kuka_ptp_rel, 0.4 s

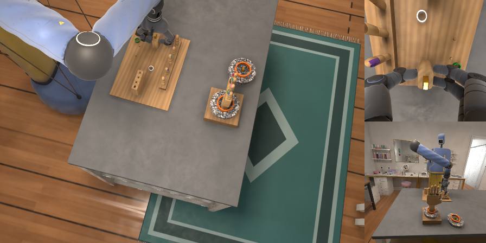R joints 100 27 -118 116 -65 -1 1, 635 -82 863, -2 0 -100, -100 8 2, 31, tips 0 -27 159, 15 26 160, -15 26 160. Torso joints 731. Base. Camera 884 -808 2147, -5 29 -96, 98 20 1

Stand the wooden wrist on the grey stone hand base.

PTP_REL {A1 -0.13, A2 -0.01, A3 -0.04, A4 -0.12, A5 0.05, A6 -0.08, A7 -0.11}
GRIP(11.3)
SET_thumb({thumb_x 0.0, thumb_y 4.0, thumb_z -1.5})
SET_index({index_x 0.0, index_y -4.3, index_z -0.9})
SET_middle({middle_x 0.0, middle_y -3.8, middle_z -1.0})
